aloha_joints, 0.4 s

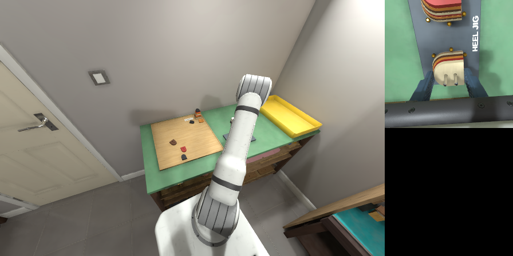R joints 48 47 93 0 39 46, 451 -439 874, 0 -1 -100, -100 8 0, 52. Torso joints 544. Base. Head -25 45. Camera -3 116 1578, 64 -30 -71, -42 -91 0
[0.843, 0.827, 1.620, -0.001, 0.688, 0.812, 0.47, 0.544, 0.000, 0.000, 0.000, -0.434, 0.785]

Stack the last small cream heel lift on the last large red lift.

[0.843, 0.828, 1.620, -0.002, 0.686, 0.812, 0.58, 0.544, 0.000, 0.000, 0.000, -0.435, 0.785]
